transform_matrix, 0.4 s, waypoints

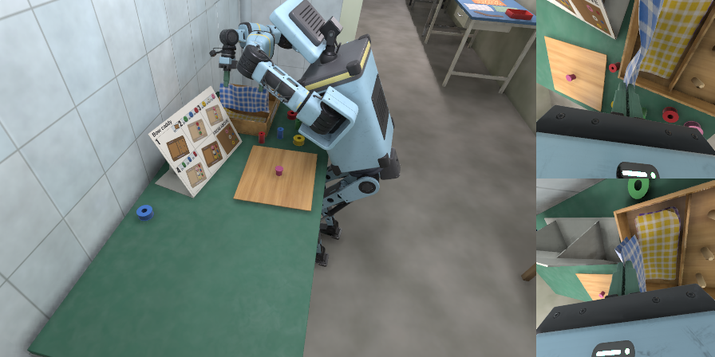R 591 10 222, -6 38 -92, 12 -91 -39, 2. L 420 -14 221, -5 37 -93, 14 -92 -37, 2. Base. Camera -62 1256 912, 23 -69 -68, -94 -35 3
right matrix: 0.991 0.123 -0.058 0.591 0.136 -0.914 0.382 0.010 -0.006 -0.387 -0.922 0.222; gripper: 0.002
left matrix: 0.989 0.138 -0.047 0.420 0.145 -0.917 0.372 -0.014 0.008 -0.375 -0.927 0.221; gripper: 0.002
base: 0.000 0.000 0.000

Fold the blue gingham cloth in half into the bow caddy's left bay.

right matrix: 0.991 0.122 -0.059 0.591 0.135 -0.914 0.382 0.010 -0.007 -0.387 -0.922 0.221; gripper: 0.000
left matrix: 0.989 0.137 -0.049 0.420 0.145 -0.917 0.372 -0.014 0.006 -0.375 -0.927 0.221; gripper: 0.000
base: 0.001 0.000 0.000
